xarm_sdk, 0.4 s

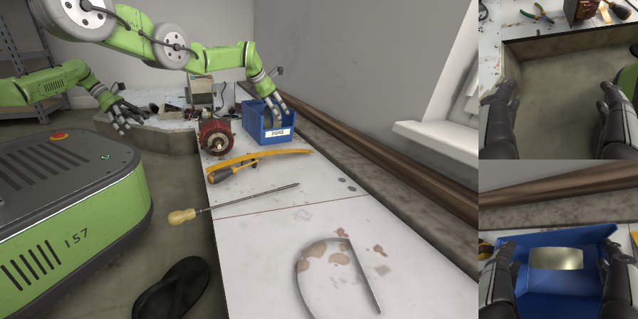R 745 -326 129, 58 -23 -78, -63 -74 -24, 126, tips 18 -74 147, 18 74 146, -18 74 147, -18 -74 147. L 384 103 80, 29 -59 -76, -87 -49 5, 126, tips 18 74 147, 18 -74 147, -18 -74 147, -18 74 147. Camera -90 -677 374, 74 47 -48, 53 -85 -1
right.set_servo_cartesian([745.3, -326.2, 129.0, -162.8, -34.9, -50.5])
right.set_gripper_position(850)
right.move_thumb(18.5, -74.0, 147.1)
right.move_index(18.4, 74.0, 146.4)
right.move_middle(-18.4, 73.6, 146.7)
right.move_ring(-18.4, -73.8, 146.6)
left.set_servo_cartesian([384.3, 103.3, 80.2, 176.5, -40.7, -58.2])
left.set_gripper_position(850)
left.move_thumb(18.4, 74.0, 146.6)
left.move_index(18.4, -74.1, 146.5)
left.move_middle(-18.4, -74.1, 146.5)
left.move_ring(-18.4, 74.0, 146.6)

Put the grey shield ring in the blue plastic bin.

right.set_servo_cartesian([702.7, -329.3, 208.0, -163.0, -34.8, -50.3])
right.move_thumb(18.5, -73.9, 147.1)
right.move_index(18.4, 74.1, 146.3)
right.move_middle(-18.4, 72.8, 147.3)
right.move_ring(-18.4, -73.9, 146.6)
left.set_servo_cartesian([384.4, 103.3, 80.0, 176.6, -40.7, -58.2])
left.move_ring(-18.4, 74.1, 146.5)
